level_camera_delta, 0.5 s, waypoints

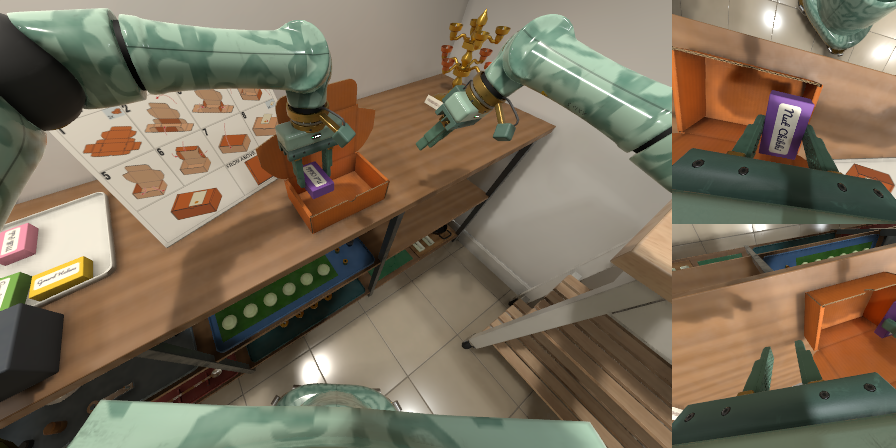R 212 309 458, -43 88 21, -77 -24 -59, 31. L -48 330 369, -1 100 -1, -85 -1 -53, 52. Base. Head 2 54. Camera 445, 0 81 59, 100 0 0

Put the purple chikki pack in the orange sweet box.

R500500500500500500500 L582503557501502499495 B500500500 E500500
